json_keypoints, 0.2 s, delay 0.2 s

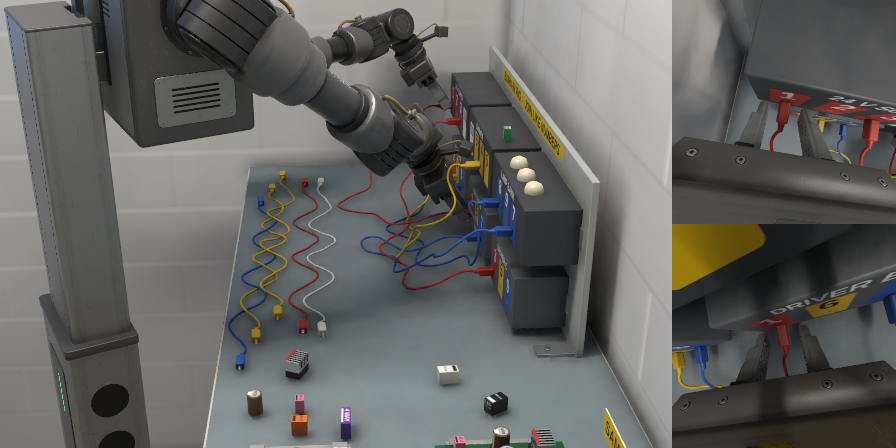R 654 49 56, 56 -6 -82, -42 -88 -22, 37. L 786 327 189, 52 -22 -82, -43 -90 -3, 37. Base. Camera -350 -1419 813, 40 82 -41, 89 -45 -2
{"right": {"points": [586.4, 56.6, 154.7, 666.2, 74.1, 62.3, 642.0, 24.2, 49.5]}, "left": {"points": [723.7, 353.2, 288.4, 774.0, 300.8, 188.7, 798.3, 352.2, 190.2]}, "base": [0.0, 0.0, 0.000]}

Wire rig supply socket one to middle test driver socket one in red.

{"right": {"points": [586.6, 56.7, 154.7, 666.4, 74.2, 62.4, 642.3, 24.3, 49.6]}, "left": {"points": [724.2, 352.9, 288.9, 774.6, 300.5, 189.3, 798.9, 351.9, 190.8]}, "base": [-0.4, 0.0, 0.003]}
